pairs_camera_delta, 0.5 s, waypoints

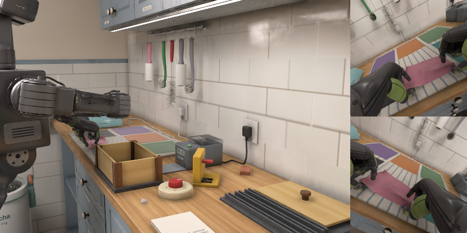R -369 116 1508, 2 90 44, 89 -22 40, 14, tips 15 27 124, 15 67 125, 6 43 71, -10 41 63, -22 40 56. L -428 96 1625, 24 97 1, -89 23 -40, 12, tips 15 -28 124, 16 -67 125, 7 -43 72, -10 -40 64, -22 -40 55. Base. Camera 406, -1 -99 -17

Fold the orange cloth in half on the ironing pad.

R: position x=-7 y=+2 z=-3 grip=+4 thumb thumb_x=+0 thumb_y=-2 thumb_z=+0 index index_x=+0 index_y=+2 index_z=+0 middle middle_x=+0 middle_y=+0 middle_z=+4 ring ring_x=+0 ring_y=+0 ring_z=+2 little little_x=+0 little_y=+0 little_z=+3 | L: position x=-7 y=+1 z=-2 grip=+6 thumb thumb_x=+0 thumb_y=+5 thumb_z=+1 index index_x=+0 index_y=-3 index_z=+1 middle middle_x=+0 middle_y=+0 middle_z=+3 ring ring_x=+0 ring_y=+1 ring_z=+1 little little_x=+0 little_y=+0 little_z=+4 | base forward=+0 left=+0 turn_left=+0.0
